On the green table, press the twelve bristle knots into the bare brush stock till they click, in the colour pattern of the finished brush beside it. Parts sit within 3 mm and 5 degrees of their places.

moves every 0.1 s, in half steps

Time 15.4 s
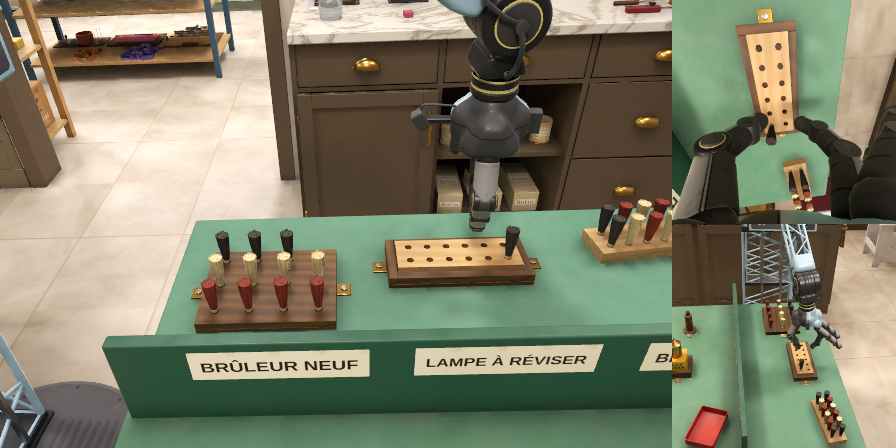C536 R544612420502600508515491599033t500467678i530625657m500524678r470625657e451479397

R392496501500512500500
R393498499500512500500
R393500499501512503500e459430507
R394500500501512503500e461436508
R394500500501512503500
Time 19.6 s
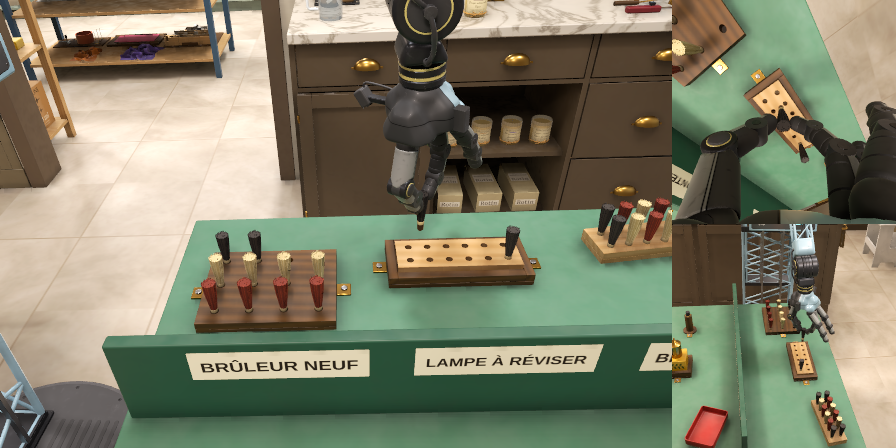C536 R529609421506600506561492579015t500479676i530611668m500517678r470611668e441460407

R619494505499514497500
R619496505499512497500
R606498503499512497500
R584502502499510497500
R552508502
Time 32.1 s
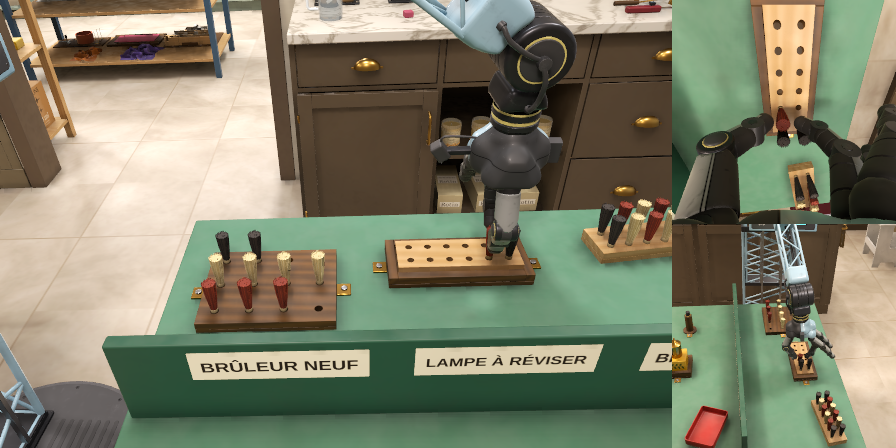C536 R552620414501600509508491599027t500474676i530621659m500524678r470621659e455490394

R501456507
R502458524
R503476539
R504498534
R503510515
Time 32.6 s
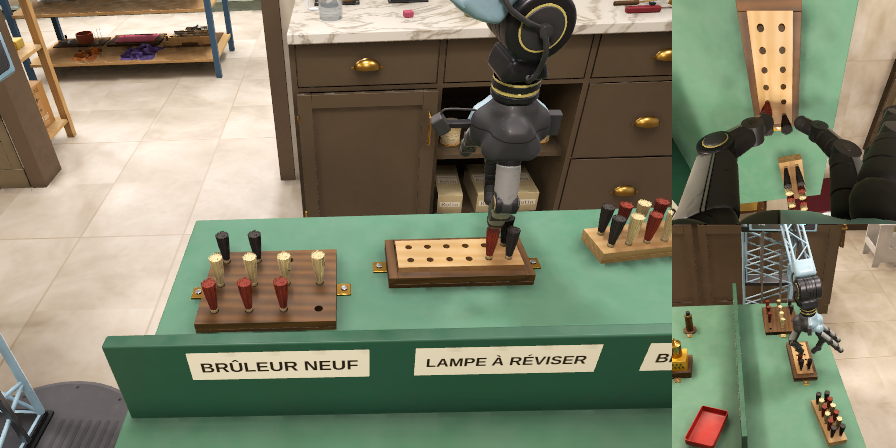C536 R553614420501600509508491599028t500473676i530624657m500524678r470624657e454486398

R500516500
R499522497
R498530495
R498538492
R498538495
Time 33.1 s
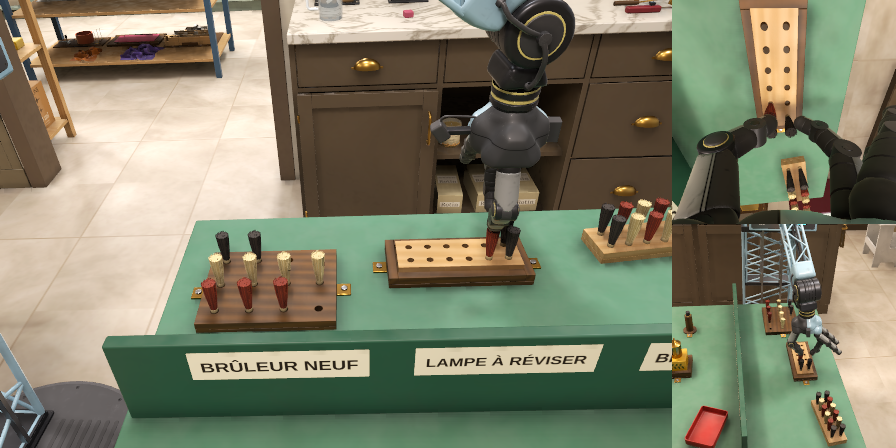C536 R553616418501600507508492599021t500480673i530624657m500524678r470624657e454488398

Rt500493503
Rt500490505
Rt500488506
Rt500487506
R499520506t500485506
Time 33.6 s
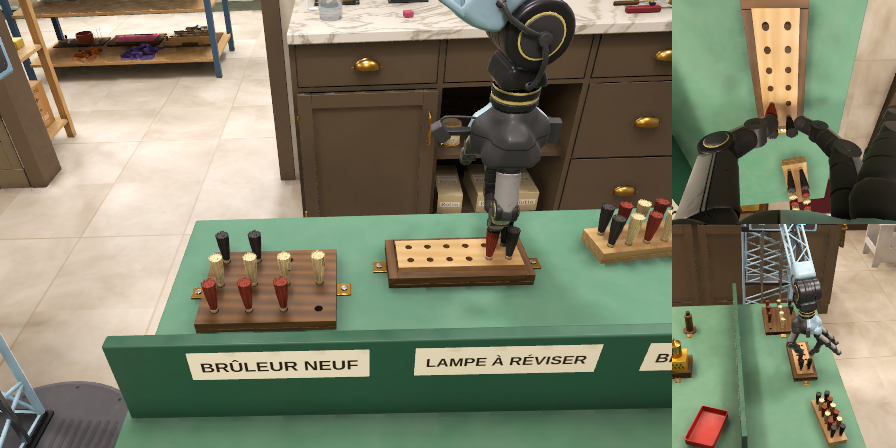C536 R553616418501600507508493599021t500480673i530624657m500524678r470624657e454488398

R500496512504500500500t500484507
R487482511504502500500t500484506
R463480497503506499500
R431484484503510499500t500496501
R409488478503514499500t500506498e460412485
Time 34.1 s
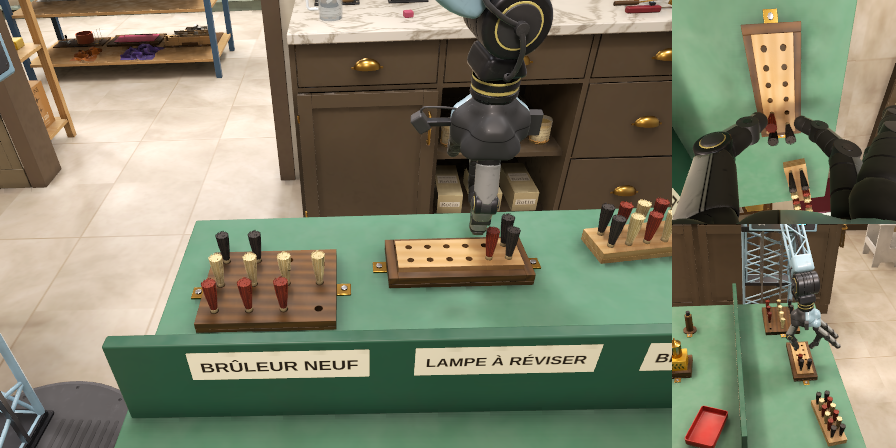C536 R544613418502600508513492599036t500465679i530624657m500524678r470624657e451479397

R395494478502516501500t500508497
R389494476500516500500t500508497
R388498475499516502500
R390500475501516503500
R391504477501516503500
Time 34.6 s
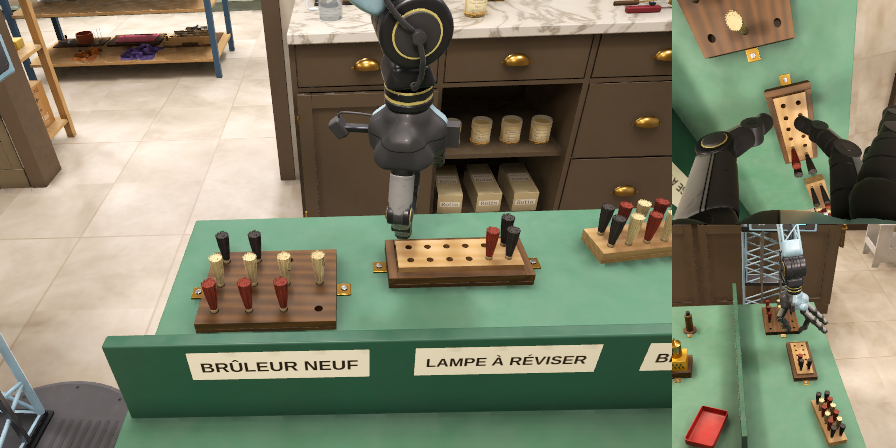C536 R517612412503600508527491596028t500473676i530624657m500524678r470624657e440459394

R392504476501516503500
R391508477499516502500
R392512476499516502500
R403516480499516502500
R426518484502512501500
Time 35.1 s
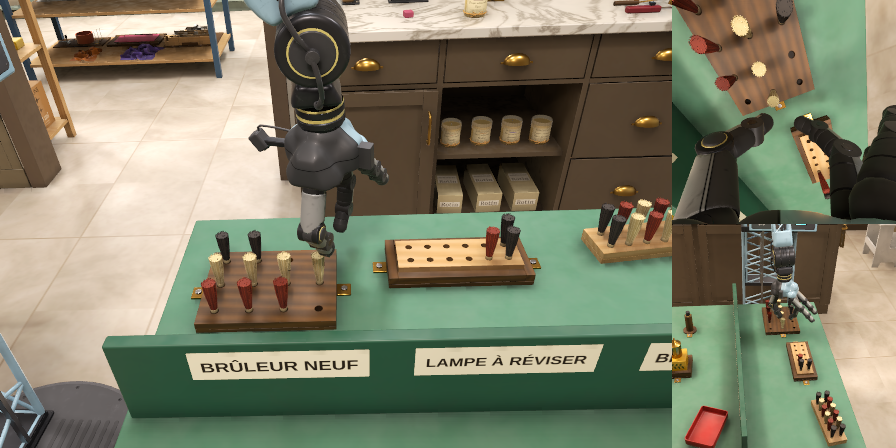C536 R491615406504600508540491591028t500473676i530624657m500524678r470624657e430447392

R455526491502508501500
R480538495
R496540500499500502500
R502534501
R500522500
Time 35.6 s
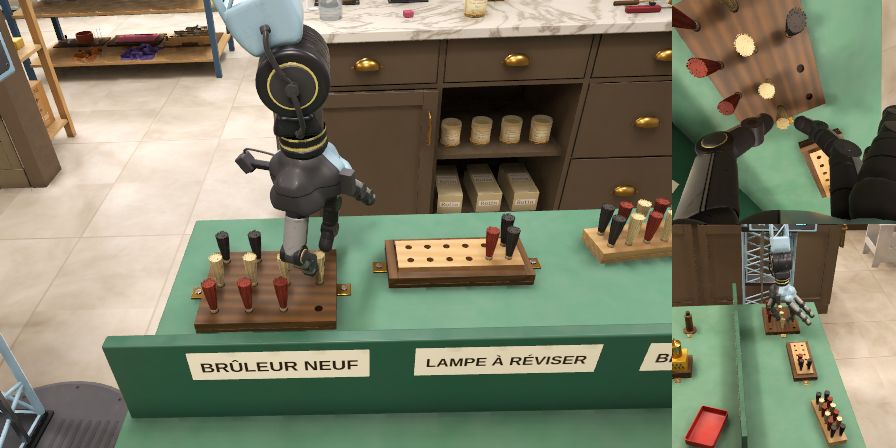C536 R487623406504600508542491590028t500473676i530624657m500524678r470624657e433450391

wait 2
R500500500
hold
Rt500502500m500498500
Rt500505500m500494500
hold
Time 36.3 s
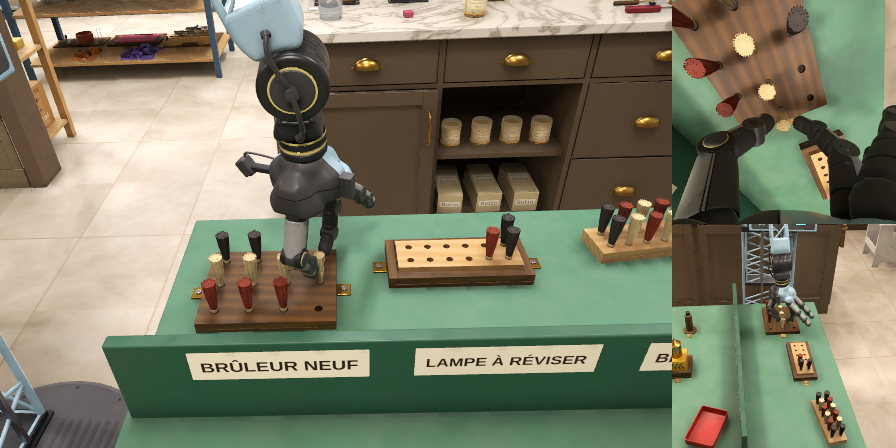C536 R487624405504600508542491590022t500476676i530624657m500521678r470624657e434451391

Rt500505500m500494500
Rt500501500m500498499
Rt500503499i500497503m500495498r500497503
R500498500i500494505r500494505
R500482500t500503499i500494505r500494505
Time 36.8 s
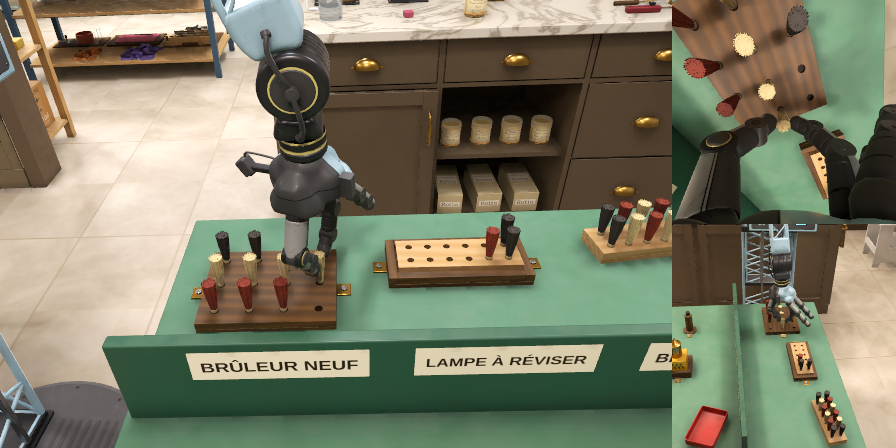C536 R487624405504600508542491590016t500479676i530620661m500517678r470620661e434451391

R504464500
R525454505500504500500i500495504r500495504
R550458512500510500500i500495504r500495504
R578466521500514500500i500495503r500495503
R595472524498514499500
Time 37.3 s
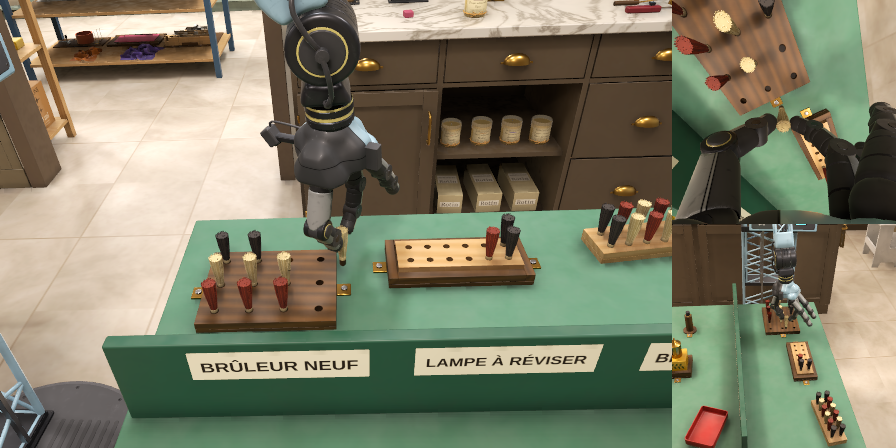C536 R499614408504600508548491587015t500479676i530613666m500517678r470613666e432448394

R604476527498514499500i500498501r500498501e526526543
R606480528499516497500i500498501r500498501
R608482529499516497500
R604486527499516497500
R607486526499516497500
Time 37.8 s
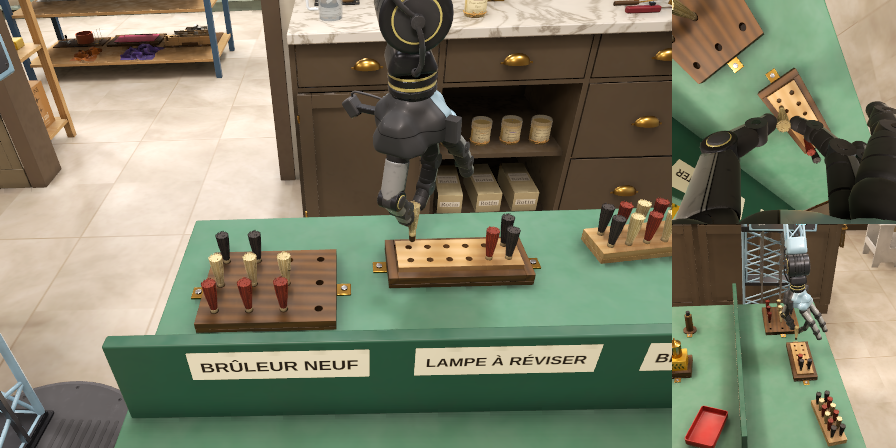C536 R522609414506600506558492581015t500479676i530610667m500517678r470610667e439457403

R607490526499516497500
R606492528499516497500
R603494526499516497500
R586498523499512497500
R562504517499510497500
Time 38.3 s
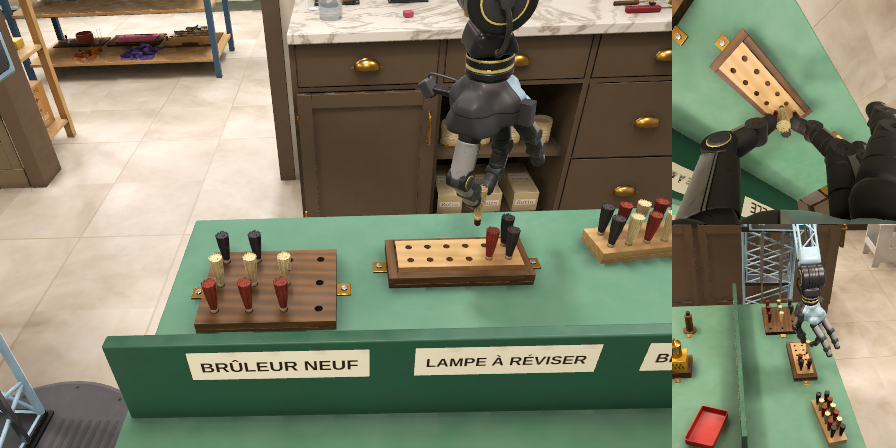C536 R549608422507600504569492572015t500479676i530610667m500517678r470610667e448472410

R532512509
R512516502499502497500
R501514498
R499508497
hold
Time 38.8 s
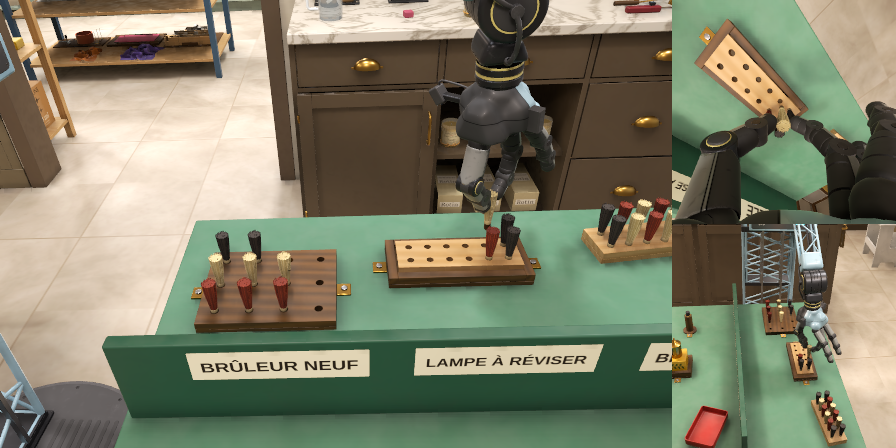C536 R552611422508600504570492571015t500479676i530610667m500517678r470610667e450477411

R500502500
hold
hold
hold
R499520497
R499538497
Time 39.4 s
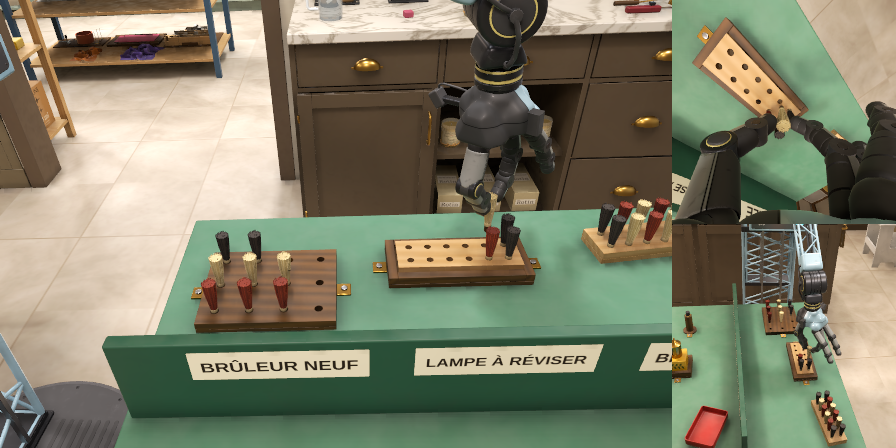C536 R552612422508600504570491571015t500479676i530610667m500517678r470610667e451478411

R498544499
R500532500
R500522500
R500518500
R500512500
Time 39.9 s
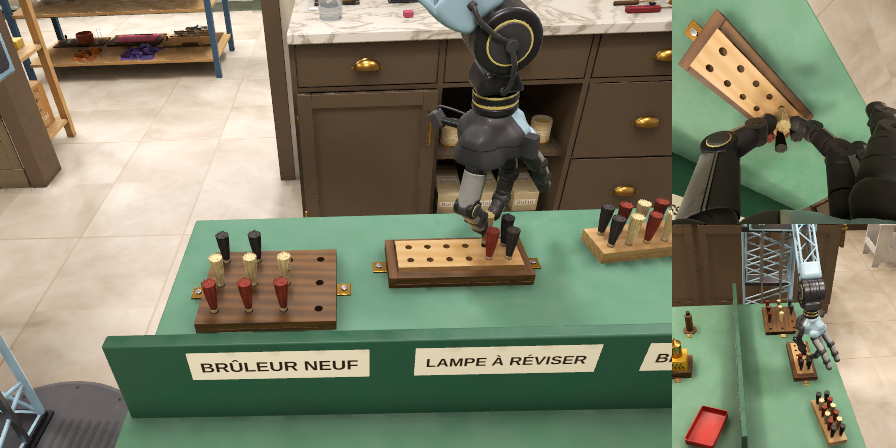C536 R552620422508600504570492571015t500479676i530610667m500517678r470610667e453483411

hold
hold
hold
hold
Rt500502500m500499500
R500500500t500499500m500499500
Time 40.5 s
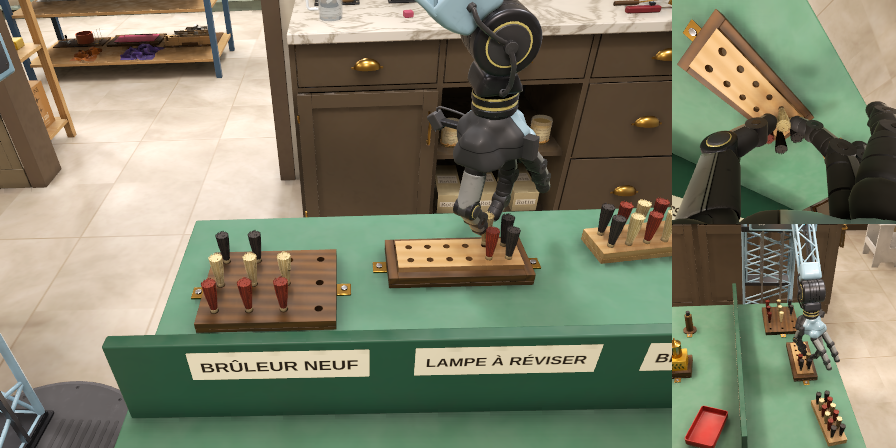C536 R552620422508600504570491571016t500479676i530610667m500518678r470610667e453483411

R500502500m500501500
hold
Rt500499500m500501500
Rt500498500m500502500
Rt500496500m500504500
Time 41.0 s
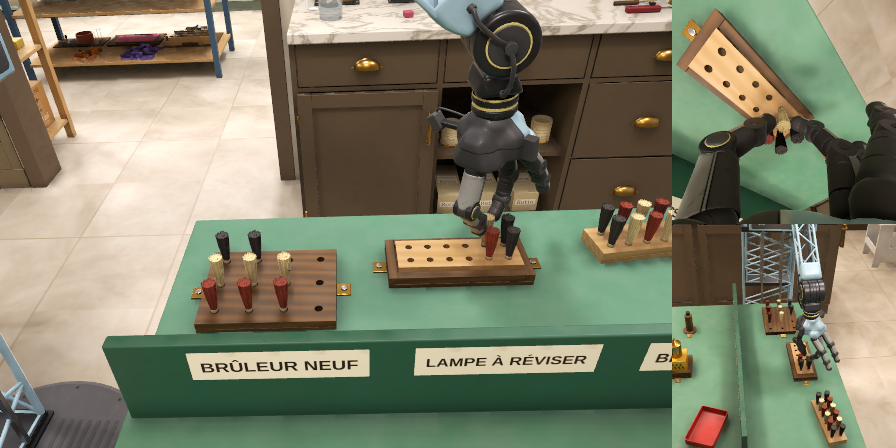C536 R552621422508600504570491571020t500477676i530610667m500519678r470610667e453484411

Rt500497500i500504497m500504500r500504497
Ri500509494m500504500r500509494
Ri500510493r500510493
R500486500i500509494r500509494
R502464501i500506495r500506495
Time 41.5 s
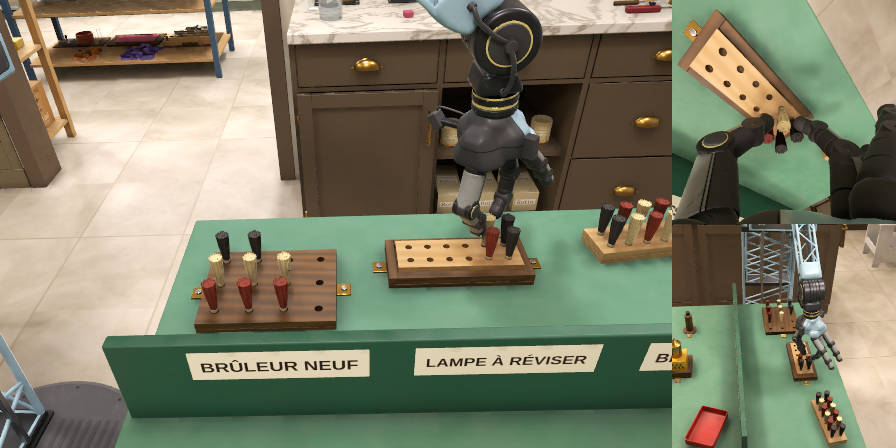C536 R552619422508600504570491571026t500474676i530622660m500524678r470622660e453483411

R511454509502500501500
R527468522502500504500i500502498r500502498
R532490525504500505500
R523506520i500501499r500501499
R507514504
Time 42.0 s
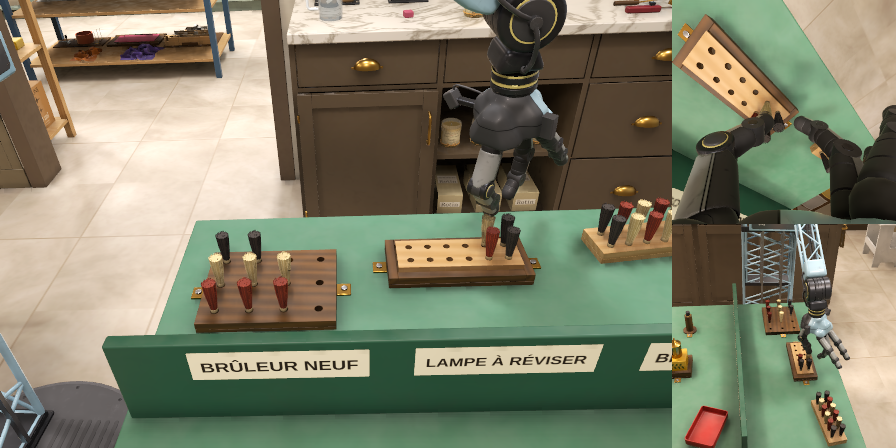C536 R557615426506600506570492571027t500474676i530624657m500524678r470624657e454486412

R498518499
R496524495
R494534494t500498501
R494536494
R498534496t500493503
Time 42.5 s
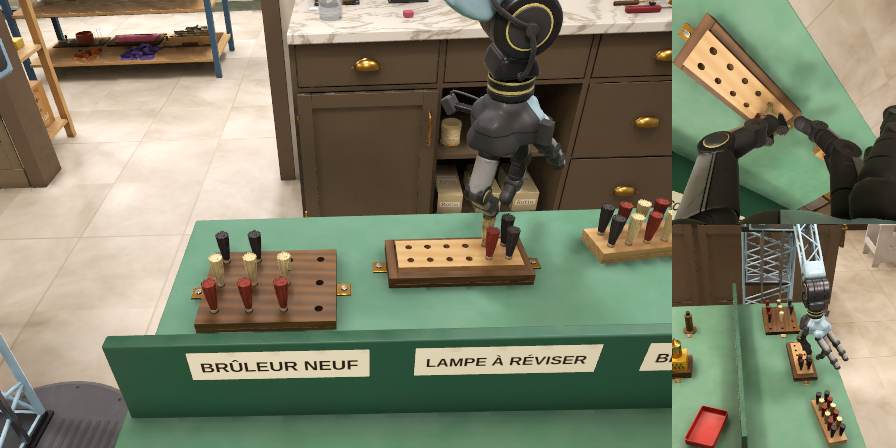C536 R556616425506600505570492571020t500481672i530625657m500524678r470625657e454487412

Rt500490504
R500532500t500488505
Rt500487506
R500528500t500486506
R502508504t500485507
R503486506t500484507
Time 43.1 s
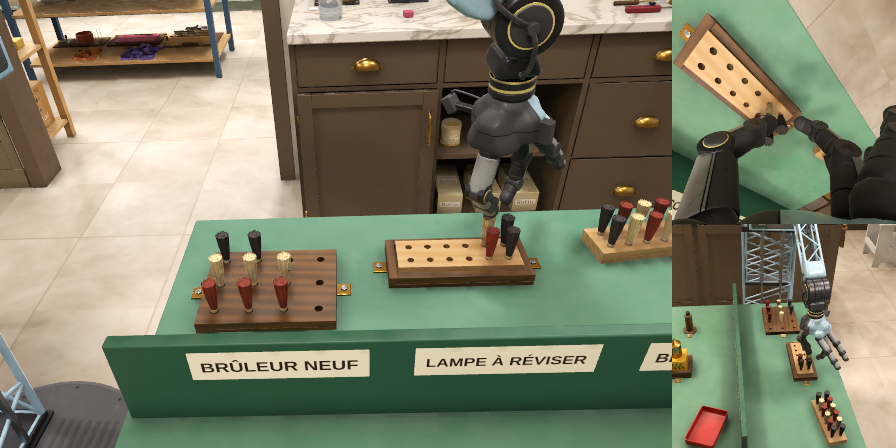C536 R556616426505600505570493571024t500477674i530625657m500524678r470625657e454487412

R482482499501496498500t500485505
R453482490501494498500t500489503
R424486480501490498500t500503498e469422485
R407490477503490499500t500508497e462416481
R397496474502488501500t500509497
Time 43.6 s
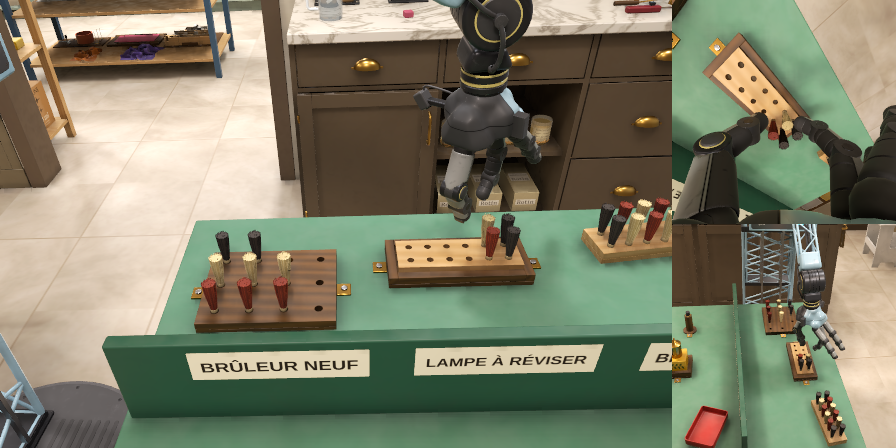C536 R546613423506600506567491574035t500466678i530625657m500524678r470625657e448473410

R396496473500488500500
R398496472499488502500
R396500476499488502500
R398502477501488503500
R397502474501488503500
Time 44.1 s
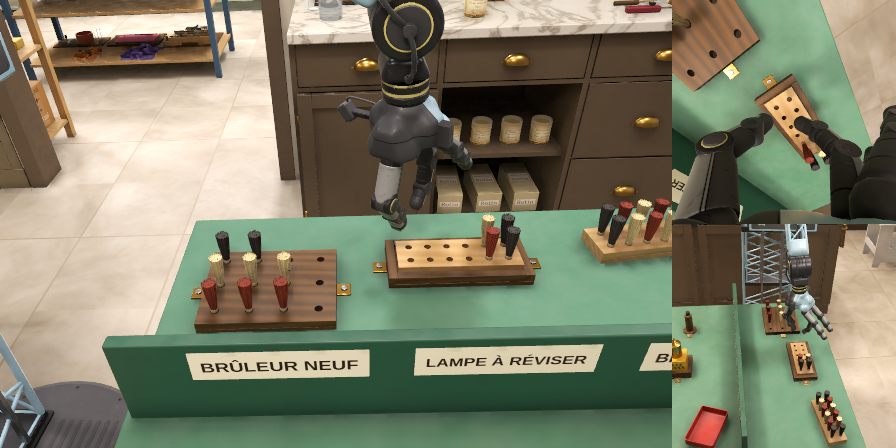C536 R518612417506600507558491581028t500473676i530625657m500524678r470625657e438456403

R398502472501488503500
R397504474499488502500
R396506476499488502500
R397506474499488502500
R397510474501488503500
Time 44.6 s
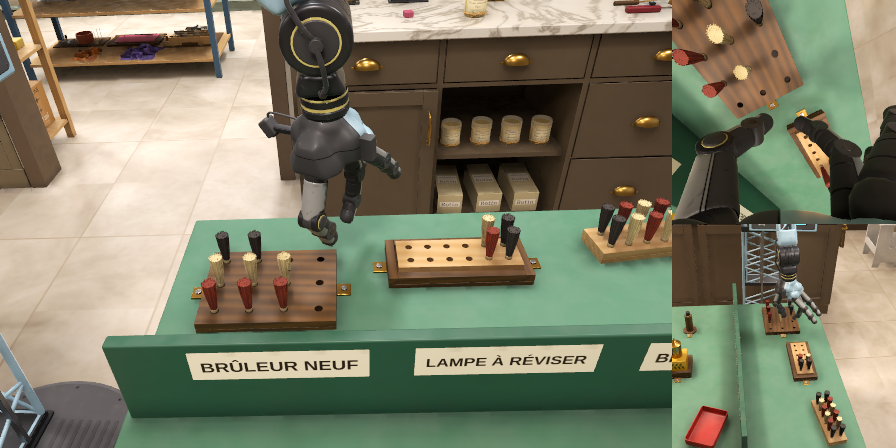C536 R493613410505600507549491587028t500473676i530625657m500524678r470625657e430445396

R404512475501488503500
R421516481501490503500
R443520486500492500500
R470530492
R488538498
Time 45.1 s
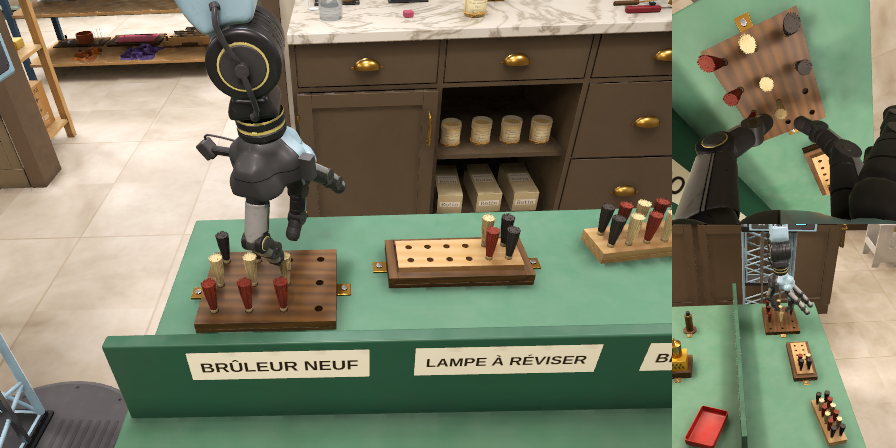C536 R475618405505600508542491590028t500473676i530625657m500524678r470625657e426443391

R497538501
R502530501499500502500
R500516500
hold
hold
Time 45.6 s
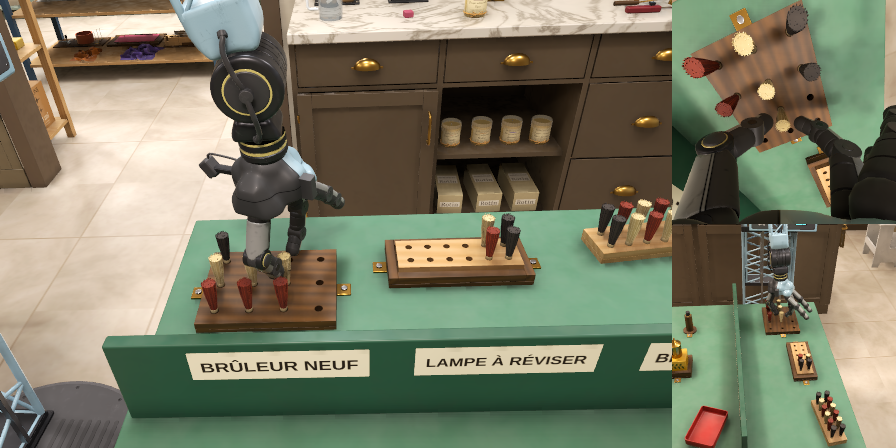C536 R475624405504600508542491590028t500473676i530625657m500524678r470625657e431447391

hold
Rt500504500m500497500
Rt500506500m500495500
hold
Rt500505500m500495500
Rt500503499i500499501m500497499r500499501
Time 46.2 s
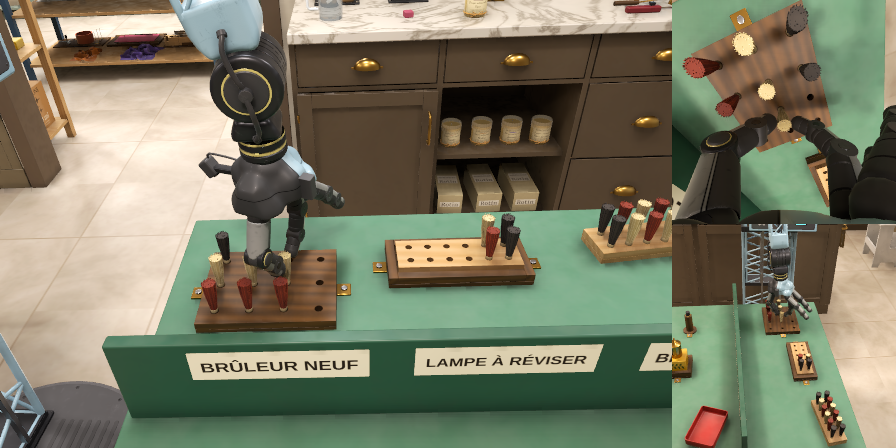C536 R475624405504600508542491590018t500478676i530625657m500519678r470625657e431447391

Rt500504499i500494505m500496499r500494505
R500490500i500493506m500495499r500493506
R500472500i500492506r500492506
R515458502500498500500i500493506r500493506
R539456504500494500500i500493505r500493505
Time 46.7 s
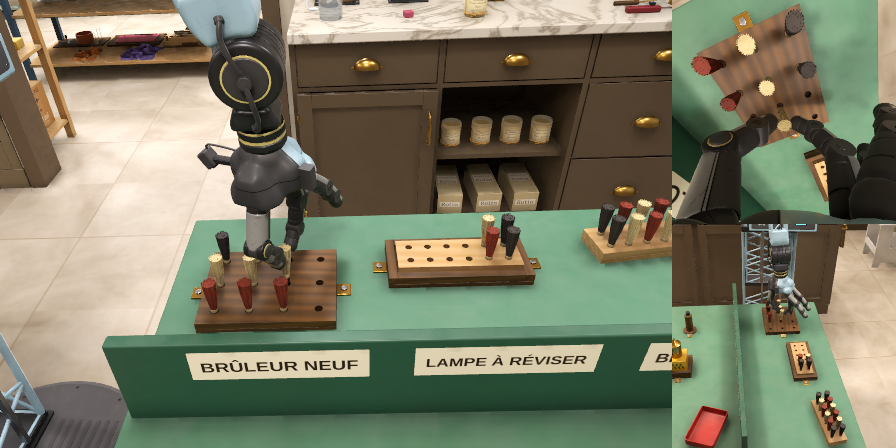C536 R475621405504600508542491590015t500480676i530617663m500518678r470617663e428444391

R572464506500488500500
R595470510502486501500e514514503
R609474514502484501500e525526505
R614478514500484500500e530534503
R615482512498484499500
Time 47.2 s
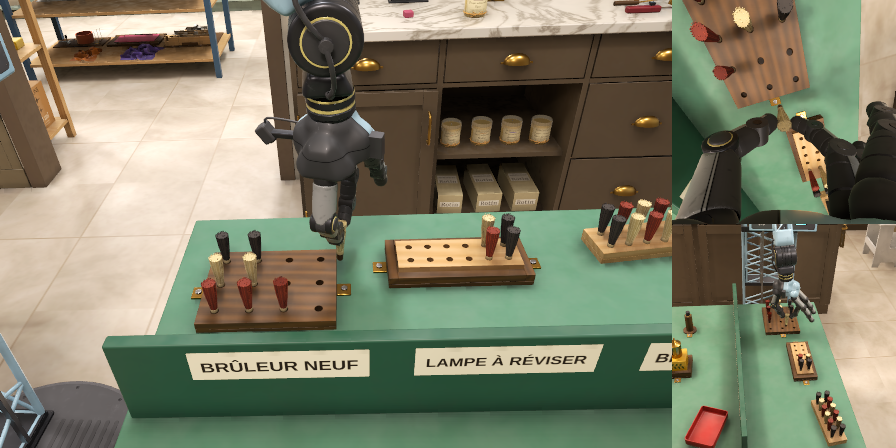C536 R498612408502600508530491595015t500480676i530611667m500518678r470611667e431448392

R616484510501484498500
R615486512501484498500
R615490512501484498500
R616492515498484499500
R616494515499484497500
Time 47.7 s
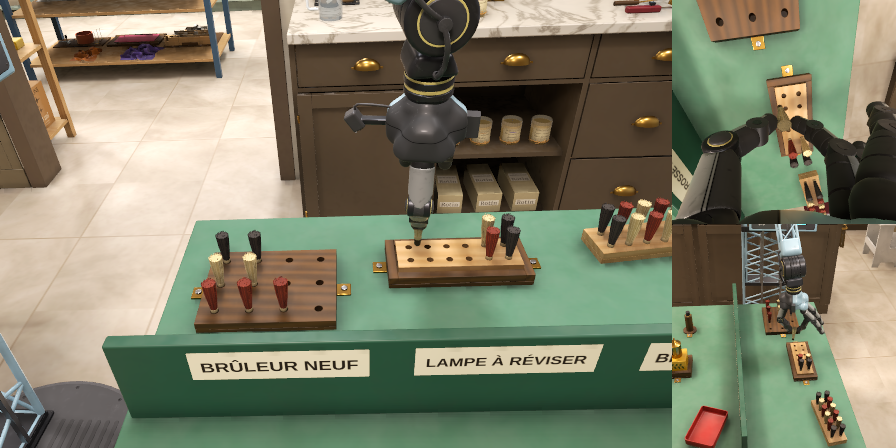C536 R527608411501600509517491598015t500480676i530611667m500518678r470611667e441462392

R603496512501486498500
R581502507501488498500
R551508503
R523514504
R505514503
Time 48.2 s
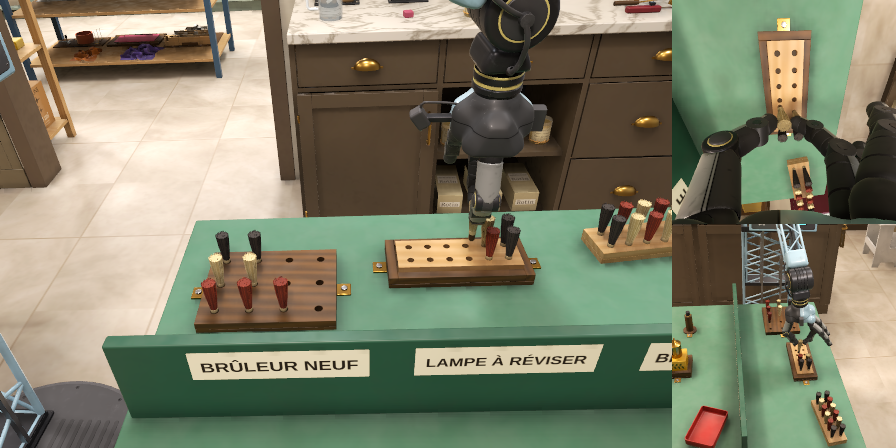C536 R545609414500600509509491599015t500480676i530611667m500518678r470611667e449476393

R500512500
hold
R498504499
hold
hold
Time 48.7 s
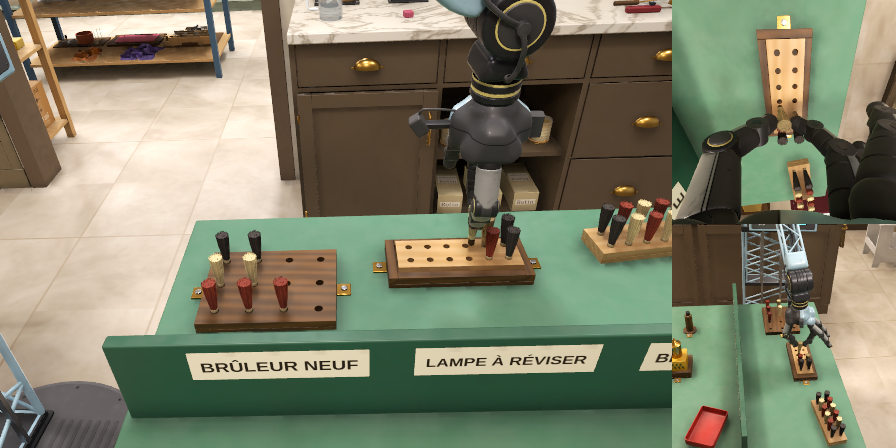C536 R545611414501600509509491599015t500480676i530611667m500518678r470611667e450477393

hold
R502520501500498500500
R502538501
R502544501
R502532501
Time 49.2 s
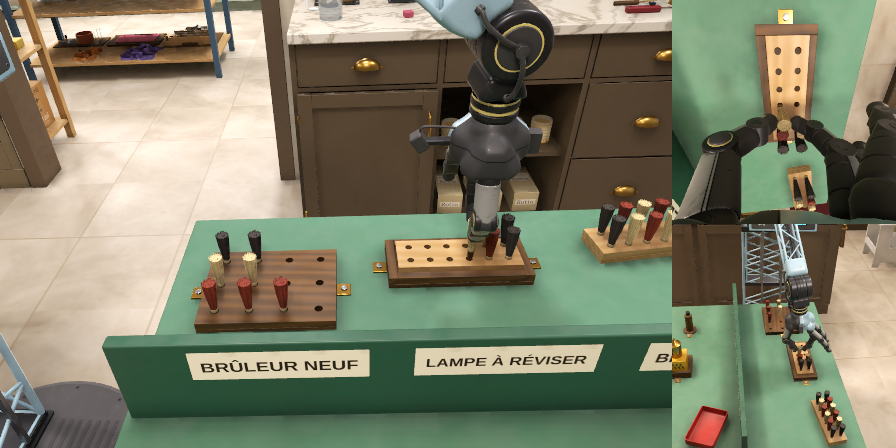C536 R545618414500600509508491599015t500480676i530611667m500518678r470611667e451481393

R499520502
R497518501
R500512500
hold
hold
hold
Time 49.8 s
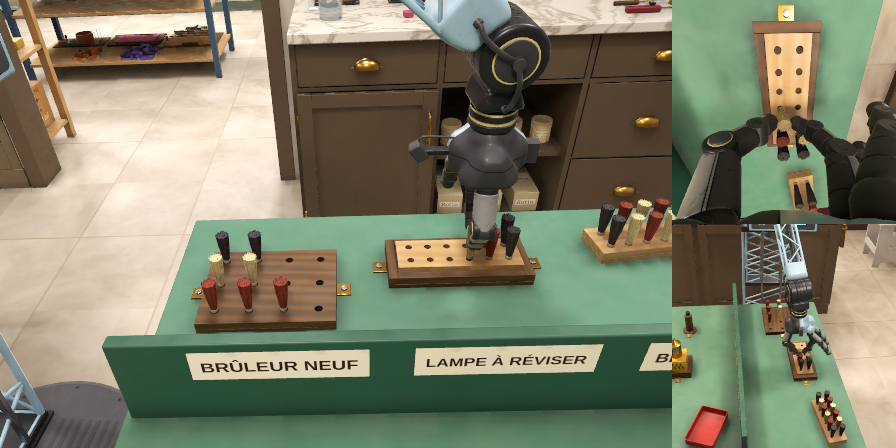C536 R545621414501600509508491599015t500480676i530611667m500518678r470611667e452484393

hold
Rt500501500m500498499
R500500500t500499500m500499500
R500502500m500501500
Rt500499500m500501500
Rt500499500m500502500
Rt500498500
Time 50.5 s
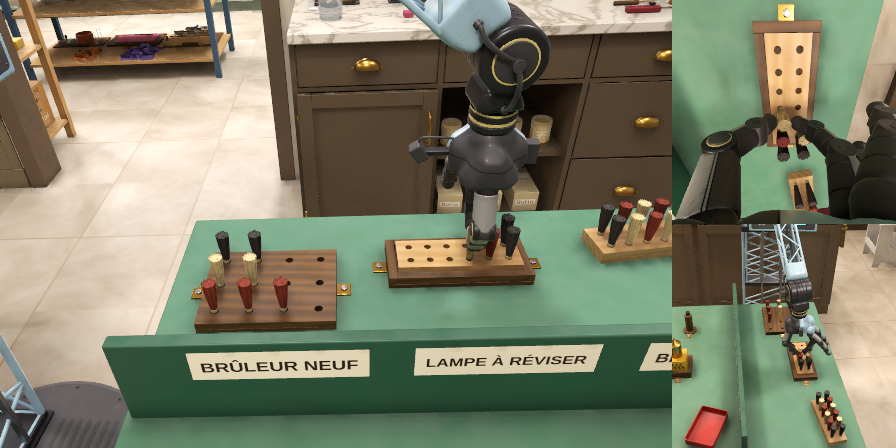C536 R545621414501600509508491599018t500478676i530611667m500519678r470611667e452484393

Rt500495500i500501499m500505500r500501499
Ri500507495r500507495
Ri500510493r500510493
Ri500510493r500510493
Ri500507494r500507494
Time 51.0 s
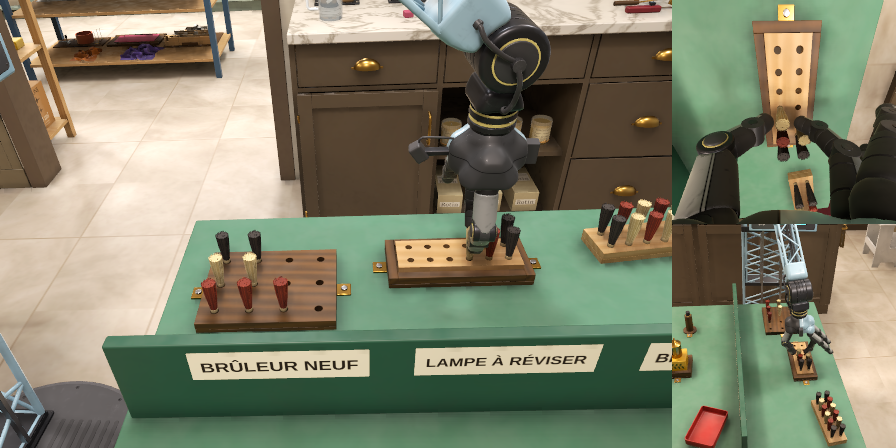C536 R545621414501600509508491599027t500474676i530621661m500524678r470621661e452484393

hold
R500486500i500502498r500502498
R499464502i500505496r500505496
R499454513i500505496r500505496
R500466532
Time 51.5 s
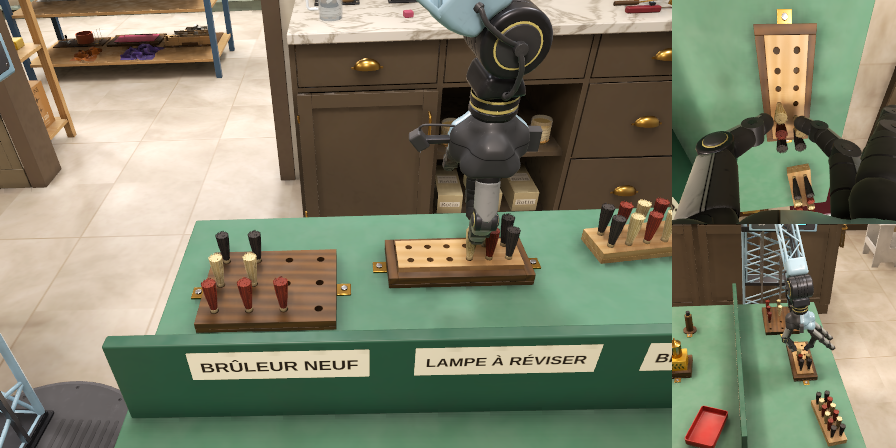C536 R545615415501600509508491599028t500473676i530624658m500524678r470624658e451480394

R503488539
R503504527
R501514507
R499520497
R498524495
